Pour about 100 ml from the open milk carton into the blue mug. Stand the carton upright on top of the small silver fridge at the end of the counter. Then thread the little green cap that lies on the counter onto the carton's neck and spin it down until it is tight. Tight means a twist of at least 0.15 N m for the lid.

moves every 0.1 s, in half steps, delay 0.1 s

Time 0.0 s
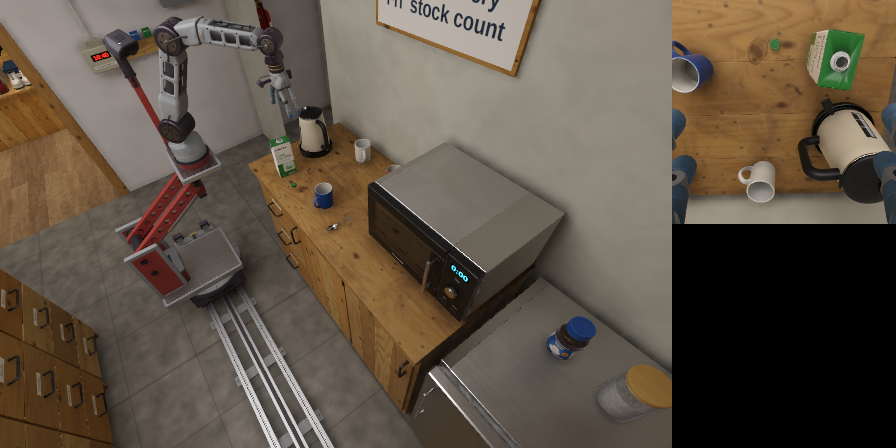C549 R431678567501600500444500583126t518426647i518574647m482574647r482426647e338611585

hold
B500504497
B500515489
B500530478
B499544467
B498554459
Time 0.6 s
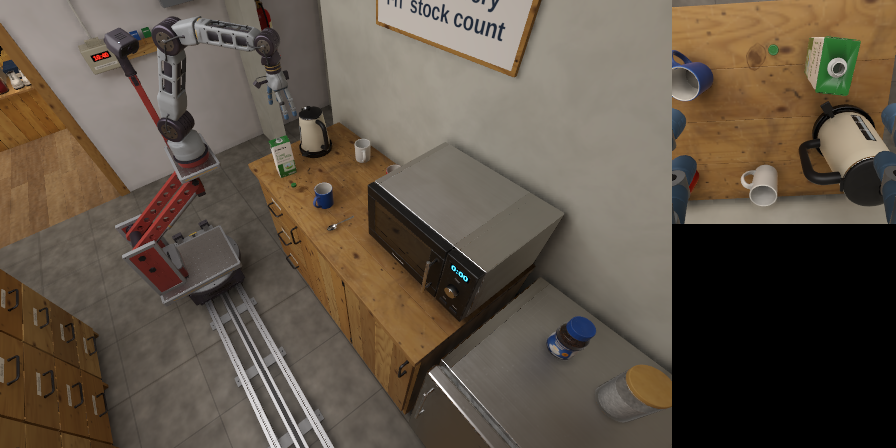C549 R425678565501600500449500586126t518426647i518574647m482574647r482426647e334611588

B497560455
B495562453
B492560455
B491553459
B492543467
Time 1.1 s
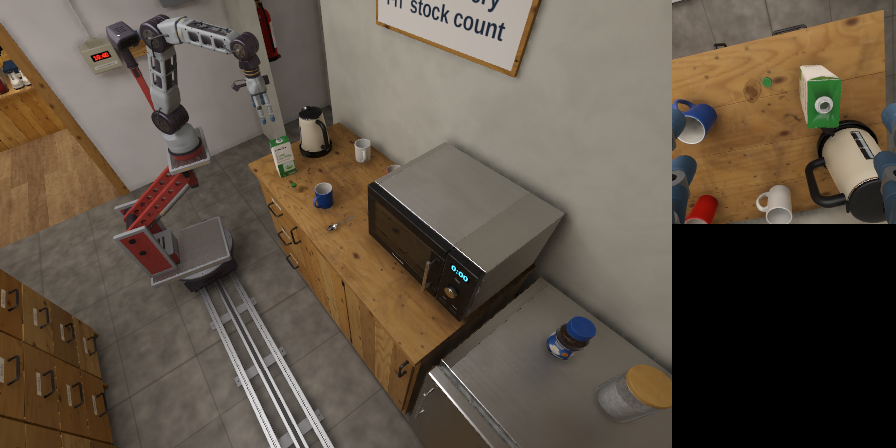C549 R405678561501600500463500593126t518426647i518574647m482574647r482426647e318611598

B494530476
B496516487
hold
hold
hold
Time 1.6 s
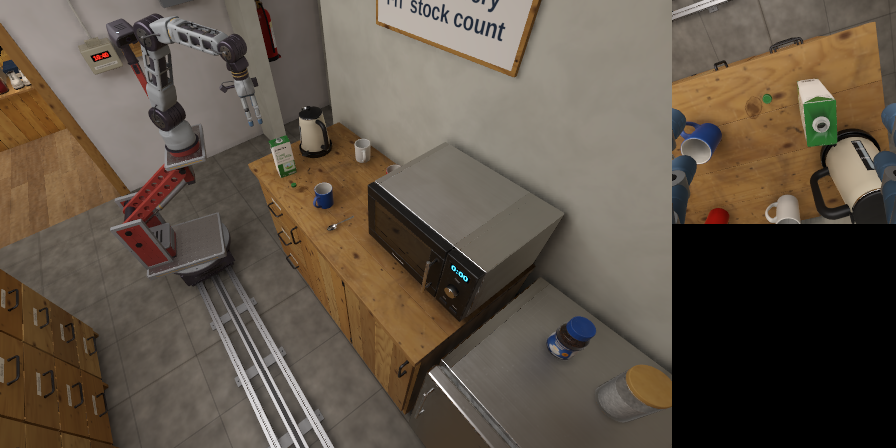C549 R398678559501600500467500595126t518426647i518574647m482574647r482426647e313611601

hold
hold
R497506500507508502500t500502500i500498500m500498500r500502500
R496514501515516506500t500505500i500495500m500495500r500505500
R493526501526526510500t500509500i500492500m500492500r500508500
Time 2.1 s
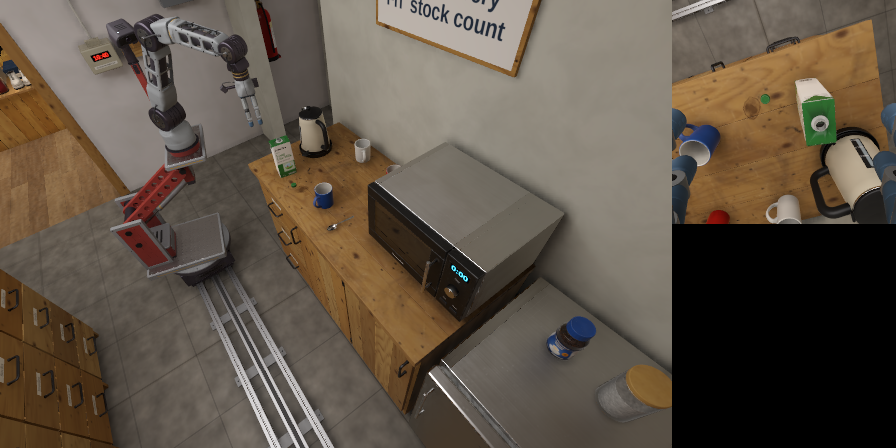C549 R398680559499600505473495596126t518428647i518571647m482571647r482429647e315612599

R491532502533534512500t500510500i500490500m500490500r500510500
R489534499534538514500t500503501i500495502m500495502r500505502
R488534502535538515500t500513502i500479503m500479503r500521503
R488536502537538514500t500497499i500500499m500500499r500500499
R488536502537538514500t500500499i500501498m500501498r500499498
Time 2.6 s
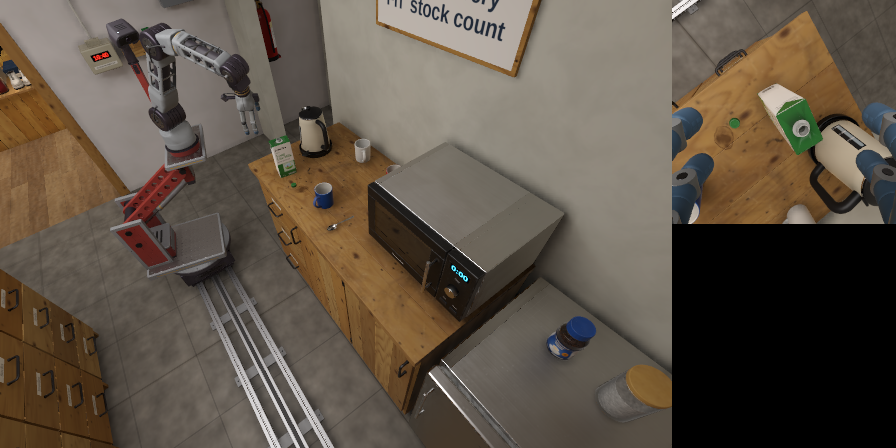C549 R395688561494593536507464593096t518442648i518554649m482554649r482446649e321617589

R487534500537538514500t500497499i500505498m500505498r500494498
R488536502535538515500t500513502i500482501m500482501r500518501
R487536503534538514500t500501499i500501499m500501499r500500499
R487536503536538513500t500499499i500504499m500504499
R486536501536538513500r500489498
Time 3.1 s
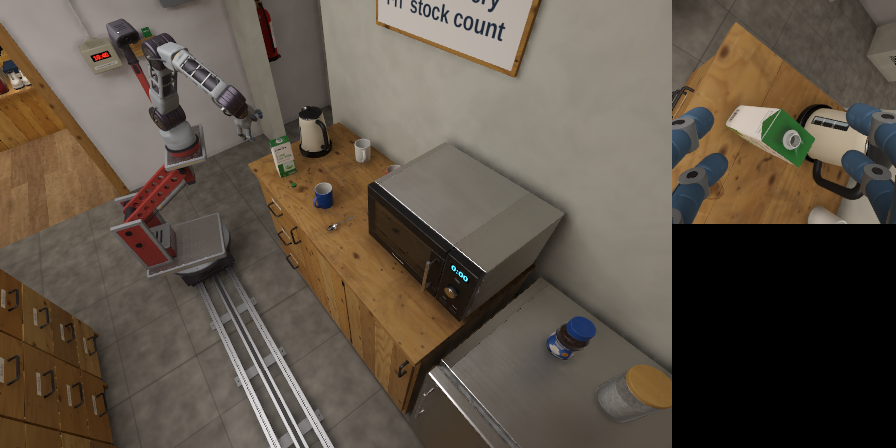C549 R392697562501576565541440569099t518441647i518556648m482556648r482445647e322622580

R487538503535538515500
R487536506535538515500
R485536504537538514500
R485536504536538513500
R485536504534538514500
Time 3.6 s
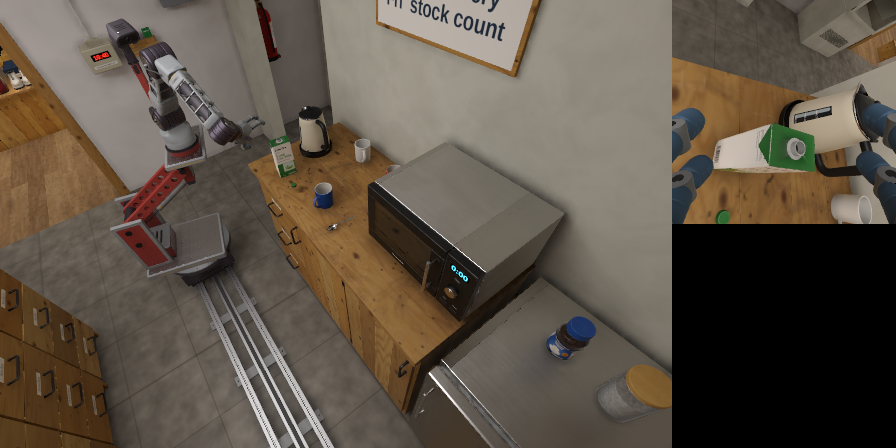C549 R389706563519553583567431528106t518439647i518561647m482561647r482439646e321626571

R485536504534538514500
R485536504534538514500
R485536507536538513500
R485536507537538514500
R485536507535538515500
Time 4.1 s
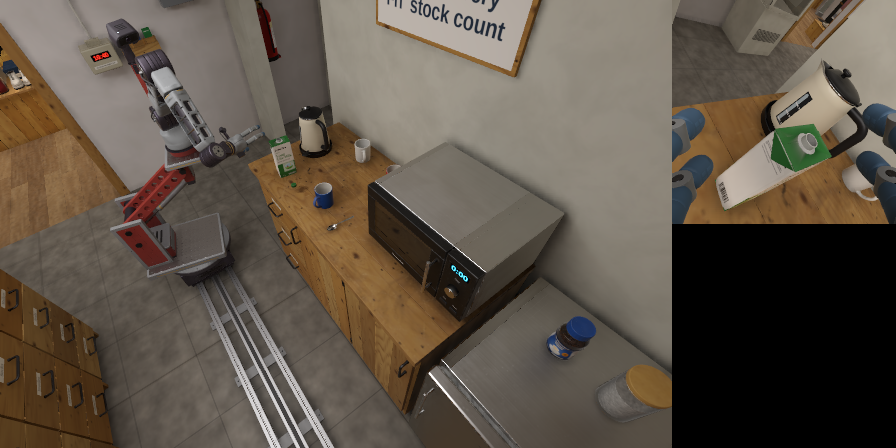C549 R386716565546526585577441477106t518439647i518561647m482561647r482439646e318630563

R485536507534536514500
R485536507534538514500
R485536507535538515500
R485534507535538515500
R486534508536538513500
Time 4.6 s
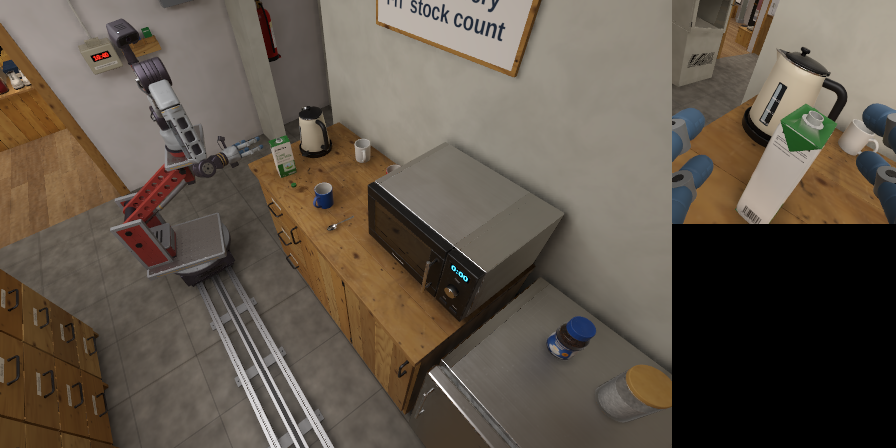C549 R383724566568510572570462440106t518439647i518561647m482561647r482439646e316634557

R486534508536538513500
R486534508534536514500
R486534508534536514500
R487530510531534514500
R491524507524526511500
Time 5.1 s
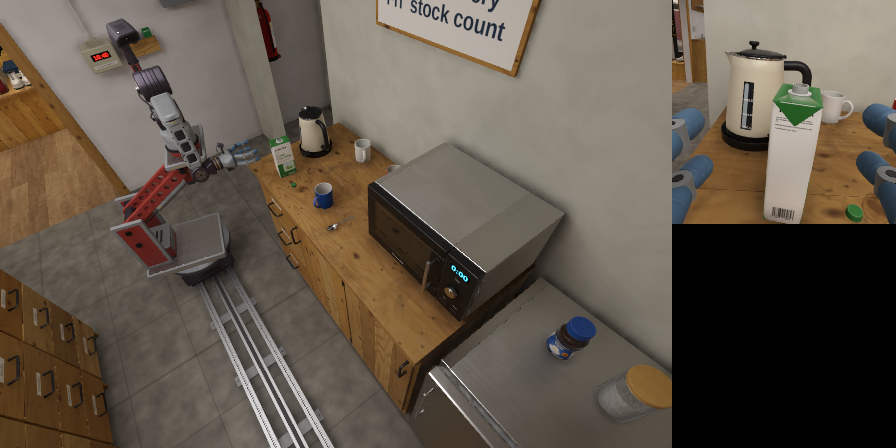C549 R380732568588501548547492412106t518439647i518561647m482561647r482439646e316639552

R494514505515516506500
R497506500507508502500
R500502500
hold
hold
hold
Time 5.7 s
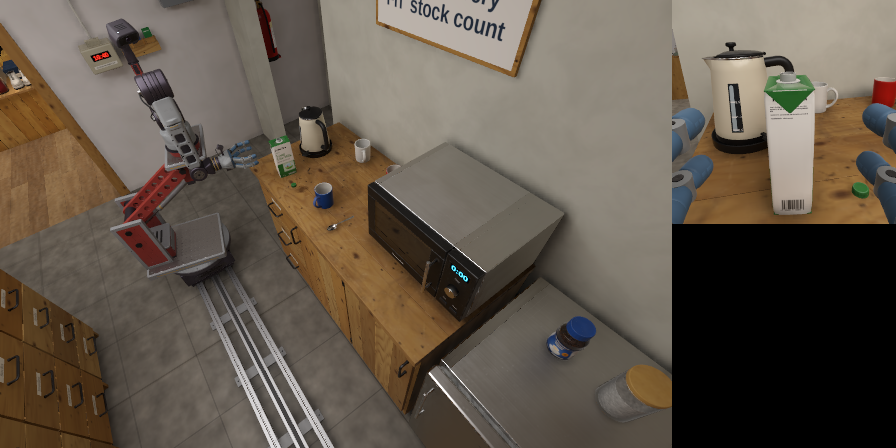C549 R379734568591500541541500409106t518439647i518561647m482561647r482439646e317640551

R518516506t500503500i500499500m500499500r500502500
R538532513500498500500t500506500i500495500m500495500r500506500
R563552522t500509500i500492500m500492500r500509500
R575562527500498500500t500510500i500489500m500489500r500511500
R587570533t500508500i500490500m500490500r500506500
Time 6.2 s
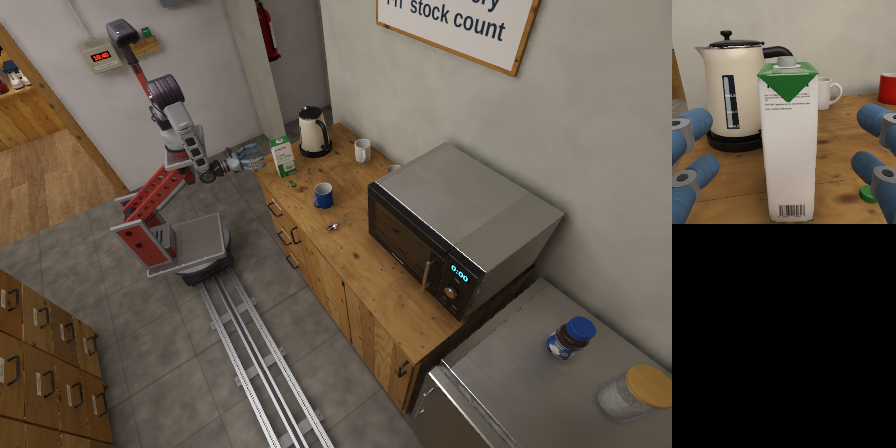C549 R391744572591500542542500409090t518448647i518554647m482554647r482447646e329650551

R587564533t500505500i500495500m500495500r500506500
R580550534498500501500t500496500i500496500m500496500r500505500
R569536529t500506500i500481499m500481499r500522499
R549522523t500497500i500499500m500499500r500501500
R531512514t500502500i500502500m500502500
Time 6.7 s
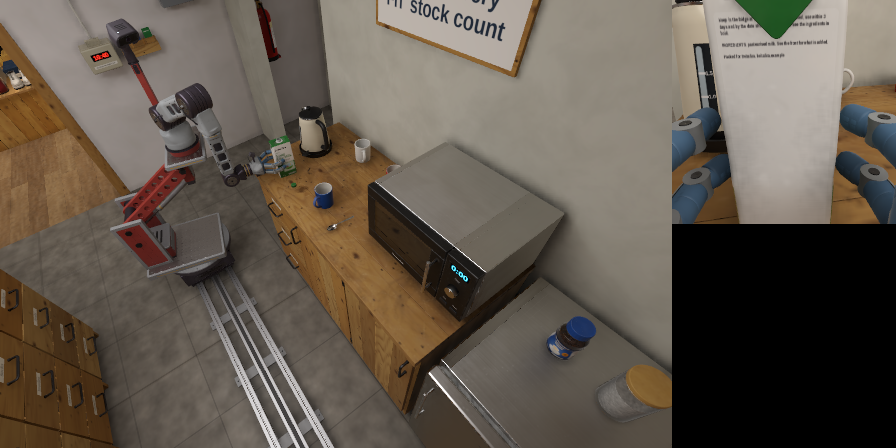C549 R410756580590500543543500410069t518453647i518539646m482539646r482462646e347662559

R514502504t500501500i500507500m500507500r500492500
R504502502t500502500i500504500m500504500r500495500
hold
hold
Rt500502500i500498500m500498500r500502500
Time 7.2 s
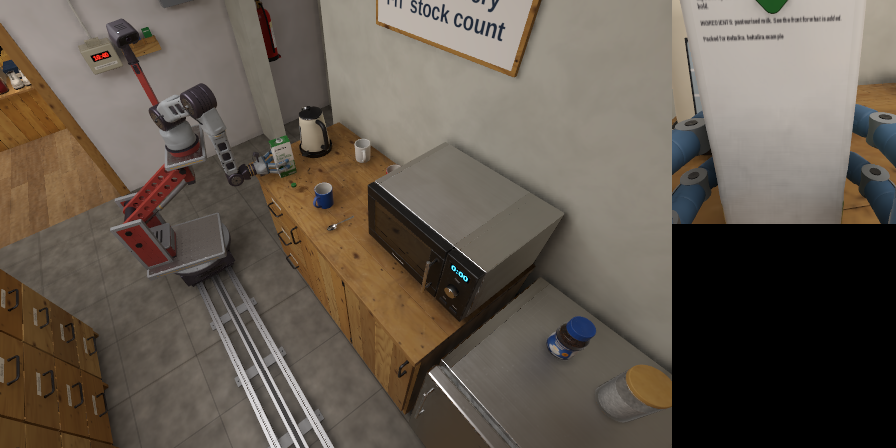C549 R412756581591500542542500409077t518454647i518546647m482546647r482453647e348662560

Rt500505500i500495500m500495500r500505500
hold
Rt500505500i500495500m500495500r500505500
Rt500505500i500495500m500495500r500505500
Ri500495500m500495500r500505500
Rt500505500i500495500m500495500r500505500
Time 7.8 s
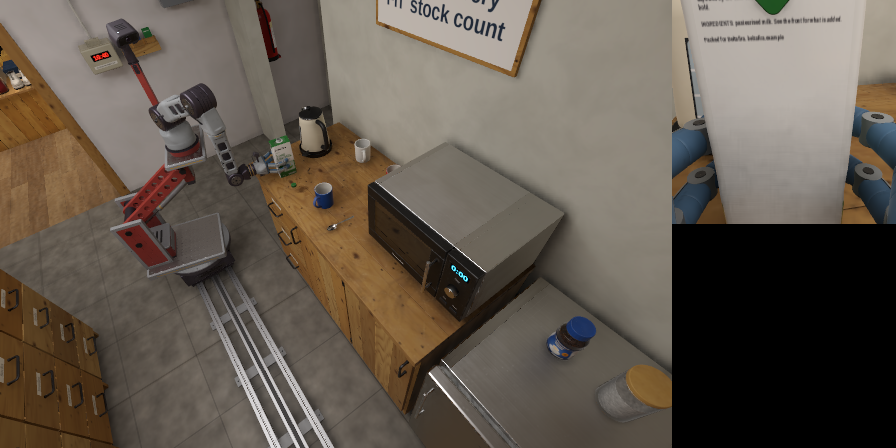C549 R412756581591500542542500409062t518461647i518539647m482539647r482461647e348662560

Rt500505500i500495500m500495500r500505500
Rt500501500i500495500m500495500r500505500
Rt500501500i500498500m500498500r500502500
Rt500506499i500492499m500492499r500508499
Rt500511498i500486497m500486497r500515497
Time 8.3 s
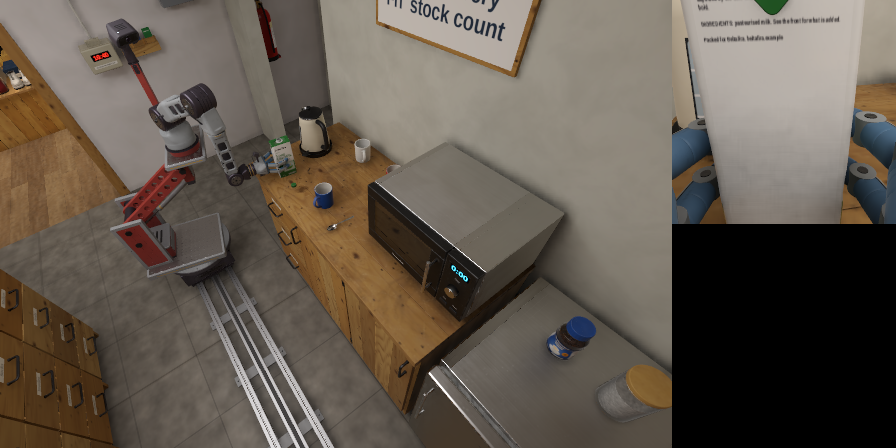C549 R412756581591500542542500409058t518463647i518536647m482536647r482463647e348662560

Rt500514497i500482496m500482496r500518496
hold
Ri500484497
hold
hold
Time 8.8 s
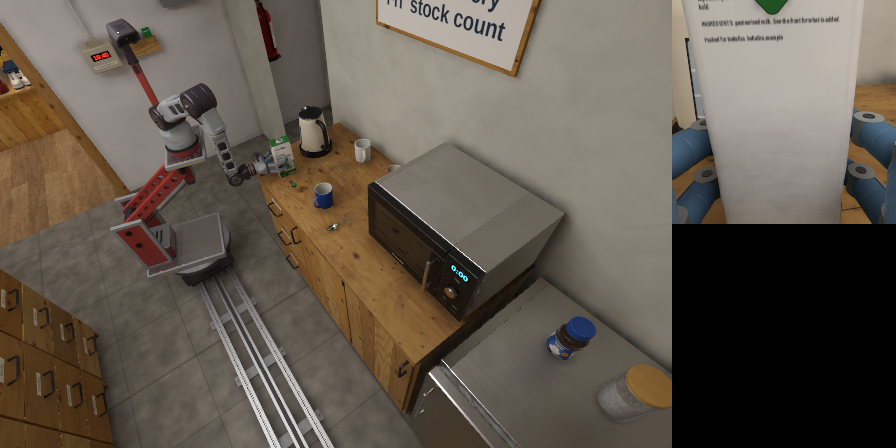C549 R412756581591500542542500409054t518465646i518534646m482535646r482465646e348662560

hold
hold
R500500497
hold
R502500499
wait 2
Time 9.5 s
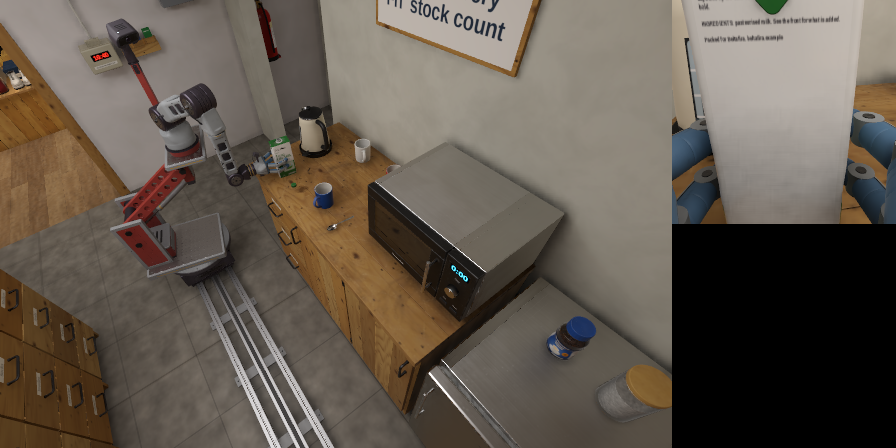C549 R412756580591500542542500409054t518465646i518534646m482535646r482465646e348662560

R502478499
R506458495503498500500
R526444475509496505500
R548448454516494510500
R564468436521492511500
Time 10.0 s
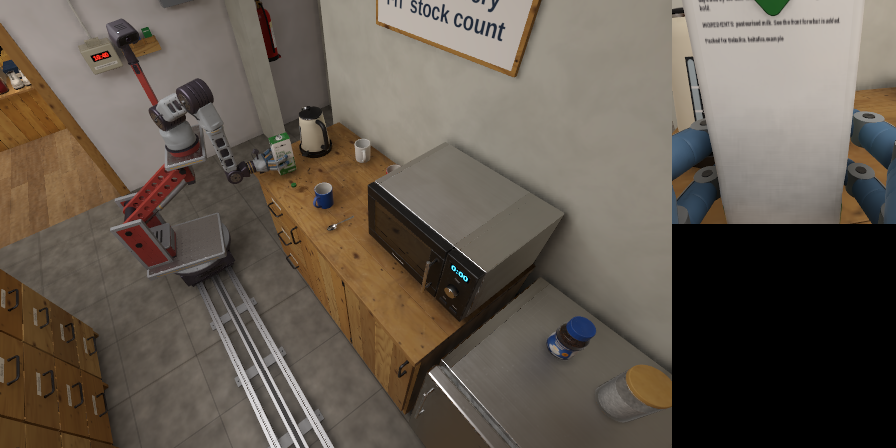C549 R415748577590501544544505410054t518465646i518534646m482535646r482465646e344655562

R573492427526490513500
R576506425527490515500
R575502428525490516500
R574504429524492514500
R568504434523492513500
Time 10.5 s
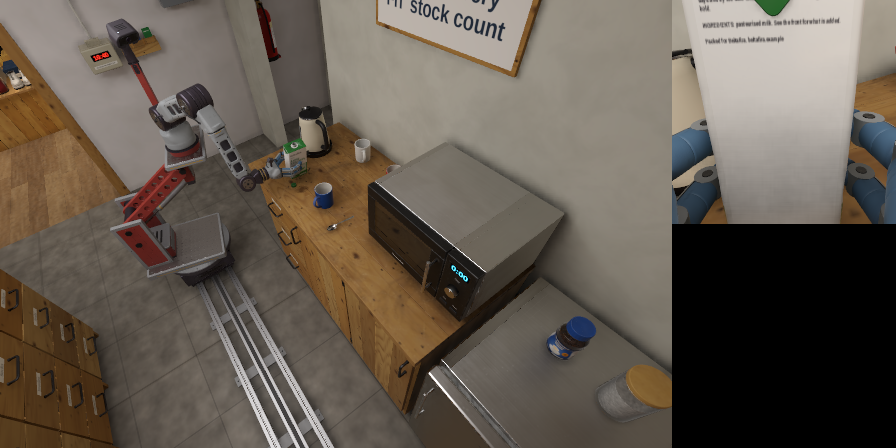C549 R434746559585501553550530419054t518465646i518534646m482535646r482465646e346666556

R551504449519494511500
R532500467513498507500
R515498483
hold
R500498500500500500500
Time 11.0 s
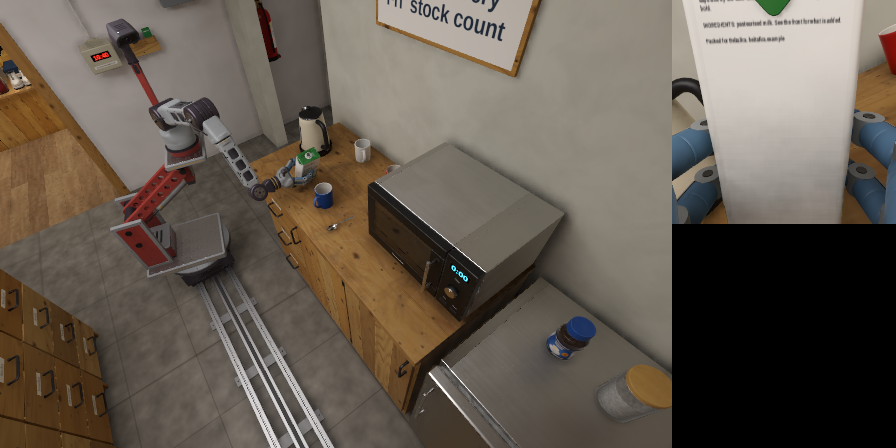C549 R444747549583500556551543425054t518465646i518535646m482535646r482465646e348674553

hold
hold
R497496502507502505500
R498492504513502510500
R500492500522500515500
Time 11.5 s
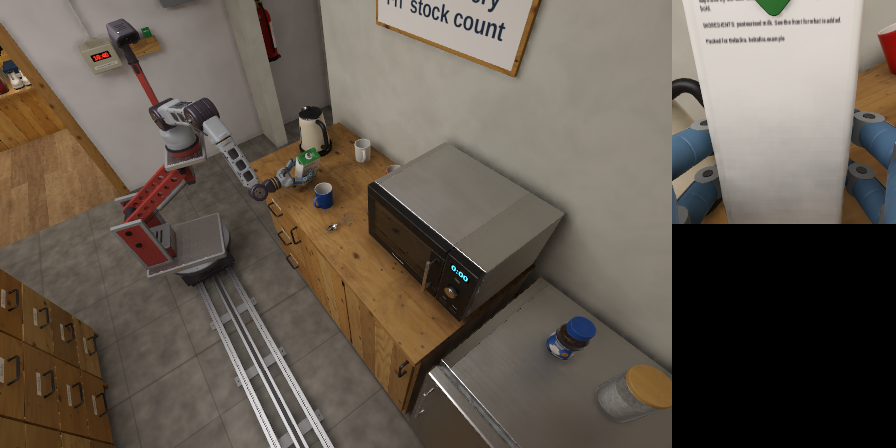C549 R444747550583500556549546426054t518465646i518535646m482535646r482465646e348673554

R504496492531500519500
R507500487533500522500
R508498488533500522500
R508498488533500522500
R508498488532500521500
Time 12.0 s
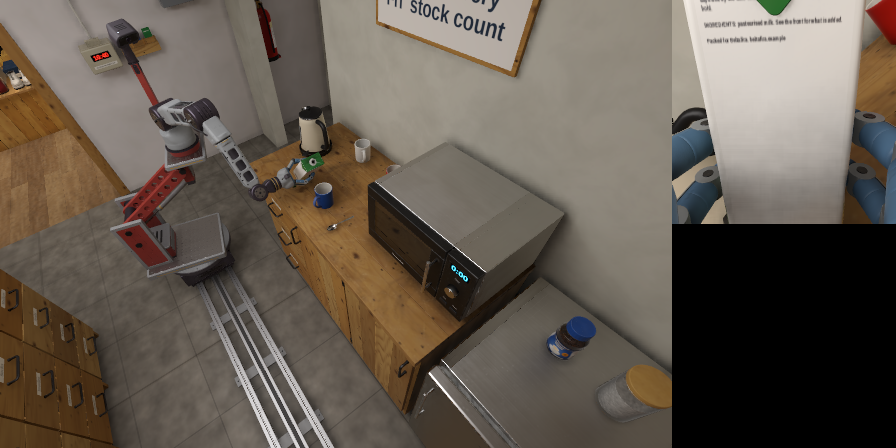C549 R445747547583500556539572442054t518465646i518535646m482535646r482466646e348675553

R508498488533500522500
R508498488533502522500
R507498489533502522500t500510498i500482496r500514498
R504498492533500522500
R500498497533500522500
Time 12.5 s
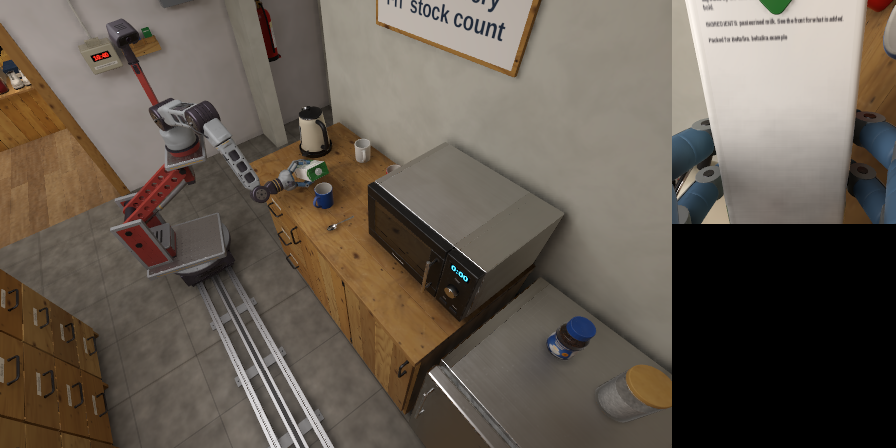C549 R447747544583500556522591466054t518466646i518535647m482536646r482466646e348677552

R497496502532500521500t500512498i500481496m500480496r500517497
R497494505529500520500
R498488504526500517500
R501488502521500514500
R500490500513500510500
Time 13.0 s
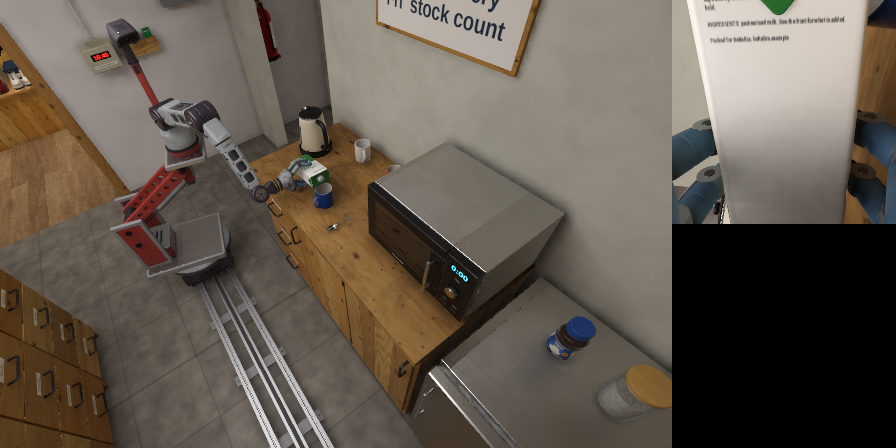C549 R447745545583500556506600492054t518466646i518536647m482536646r482467646e348675553

R500490500508500507500
R500490500507500505500
hold
R500496500503500500500
hold
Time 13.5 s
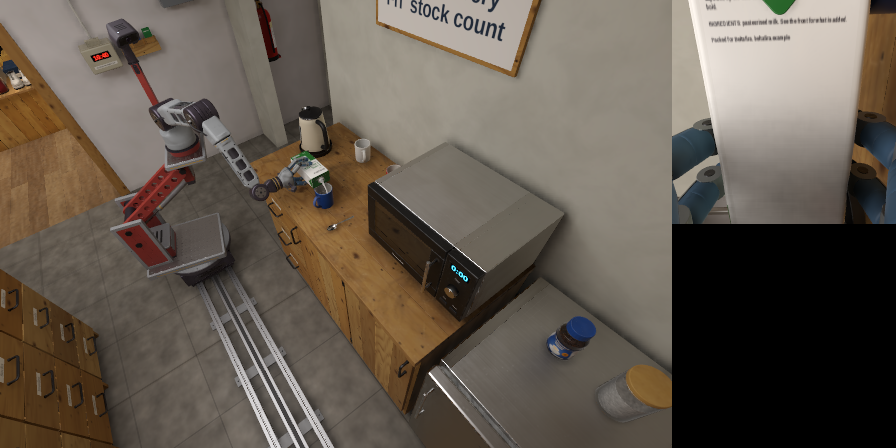C549 R447744545583500556501600499054t518466646i518536647m482536646r482467646e348674553

hold
hold
hold
hold
hold
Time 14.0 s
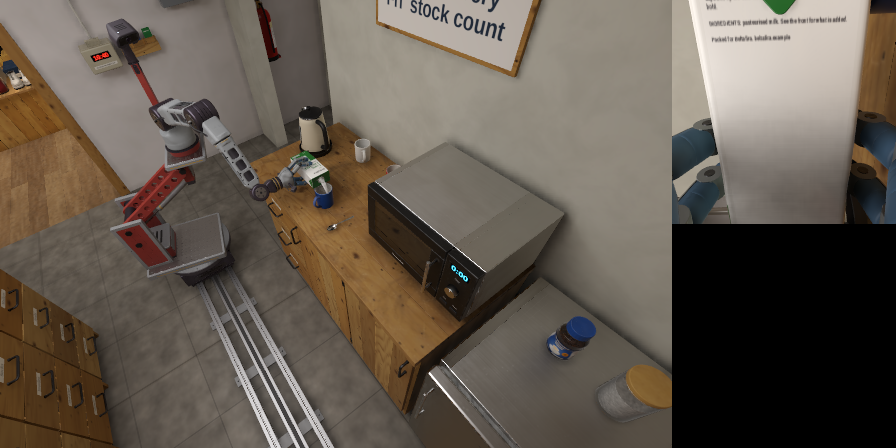C549 R447744545583500556501600499054t518466646i518536647m482536646r482467646e348675553

hold
hold
hold
hold
hold
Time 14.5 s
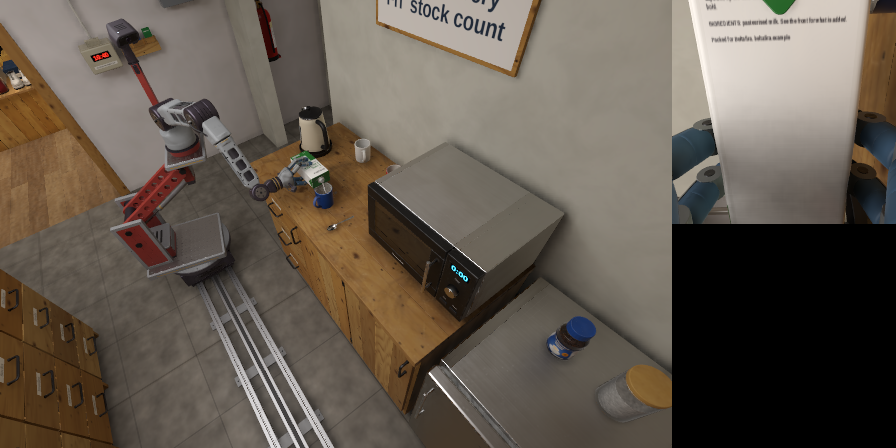C549 R447744545583500556501600499054t518466646i518536647m482536646r482467646e348674553

hold
hold
hold
hold
hold
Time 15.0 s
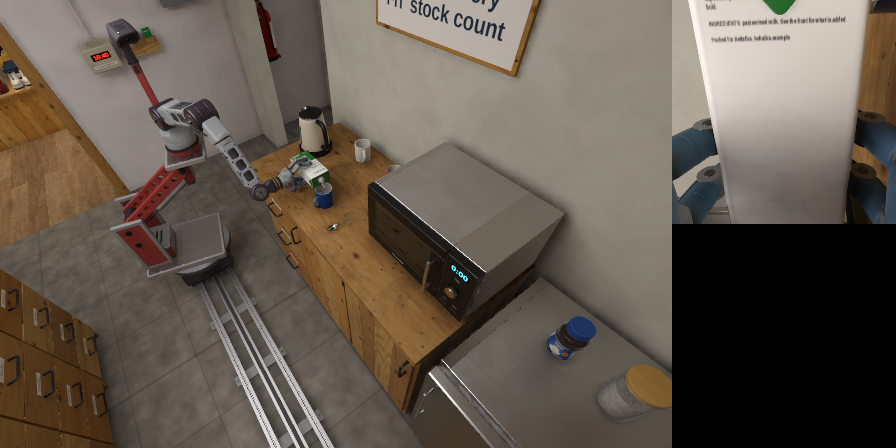C549 R447744545583500556501600499054t518466646i518536647m482536646r482467646e348674553

hold
hold
hold
hold
hold
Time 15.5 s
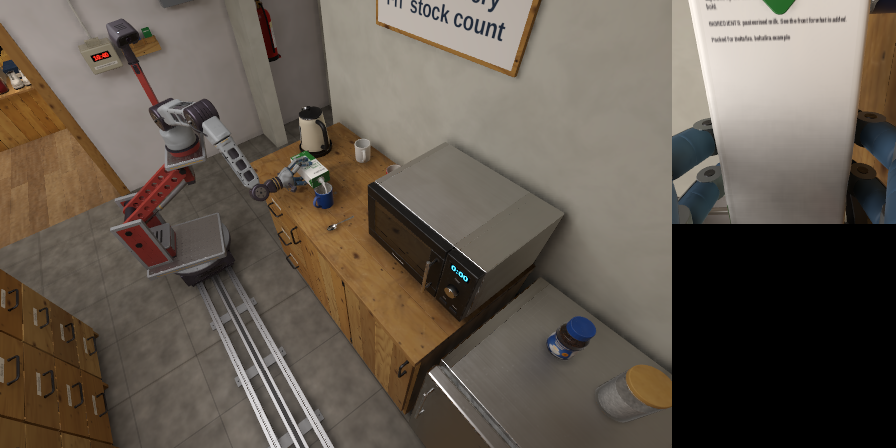C549 R447744545583500556501600499054t518466646i518536647m482536646r482467646e348674553

hold
hold
hold
hold
R499504498491500495500
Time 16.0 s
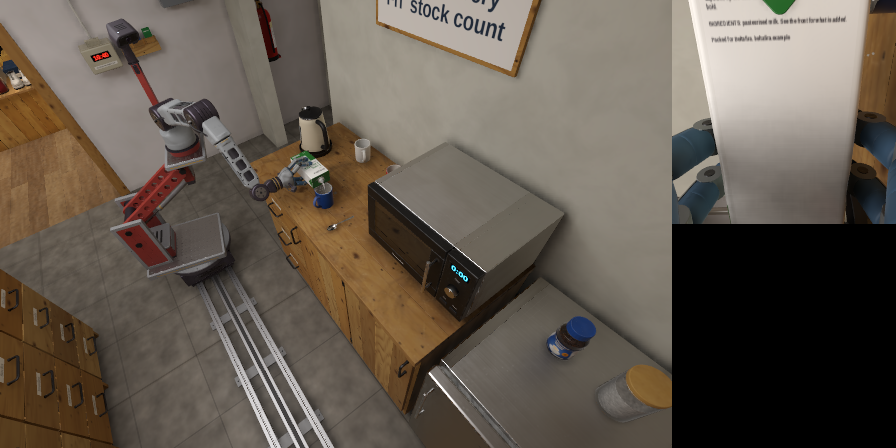C549 R447744545583500556501600499054t518466646i518536647m482536646r482467646e348674553

R497512500480500488500
R499512498474500483500
R502508499471498480500
R503504498468498479500
R503502498468500479500
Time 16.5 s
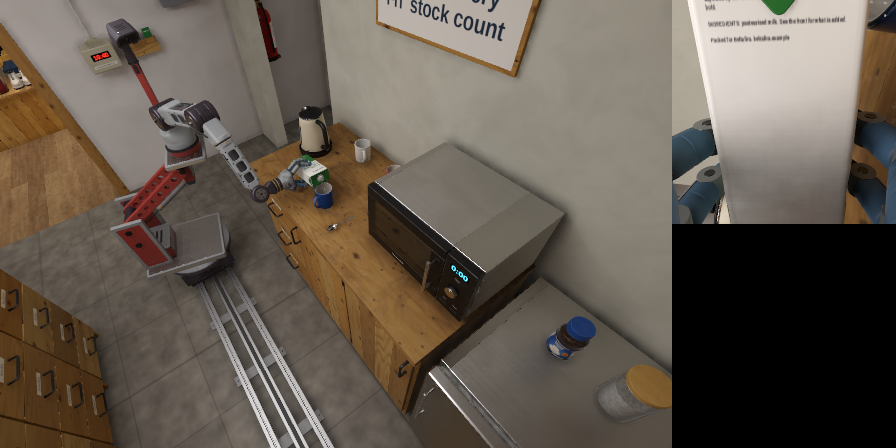C549 R447746545583500556514597480054t518466646i518536647m482536646r482467646e348677552

R498498501470500478500
R495498507471500480500
R492498509471500480500
R493496511471500480500
R492498512471500480500
